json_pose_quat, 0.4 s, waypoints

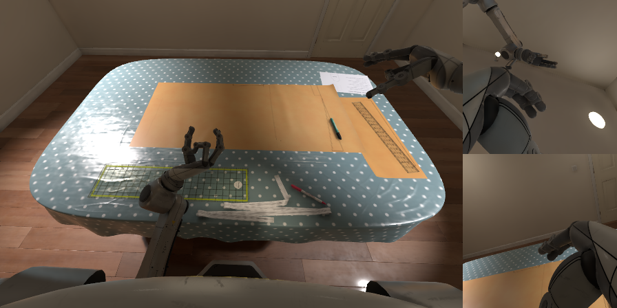R 580 -337 403, 29 77 -57, 96 -27 13, 104, tips 9 -10 133, 26 112 135, 7 113 135, -11 43 71. L 490 91 271, 82 -12 56, 23 97 -12, 59, tips 12 -13 134, 26 -89 135, 7 -88 135, -11 -43 72. Camera 127 0 663, 60 2 -80, 3 -100 0
{"right": {"position": [0.580, -0.337, 0.403], "rotation": [0.233, -0.687, -0.559, -0.402], "gripper": 0.104, "thumb": [0.009, -0.010, 0.133], "index": [0.026, 0.112, 0.135], "middle": [0.007, 0.113, 0.135], "ring": [-0.011, 0.043, 0.071]}, "left": {"position": [0.490, 0.091, 0.271], "rotation": [0.874, 0.002, 0.468, -0.128], "gripper": 0.059, "thumb": [0.012, -0.013, 0.134], "index": [0.026, -0.089, 0.135], "middle": [0.007, -0.088, 0.135], "ring": [-0.011, -0.043, 0.072]}}

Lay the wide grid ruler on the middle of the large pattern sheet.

{"right": {"position": [0.580, -0.337, 0.404]}, "left": {"position": [0.490, 0.047, 0.229], "rotation": [0.663, -0.196, 0.657, -0.301], "thumb": [0.013, -0.013, 0.134], "index": [0.026, -0.088, 0.136]}}
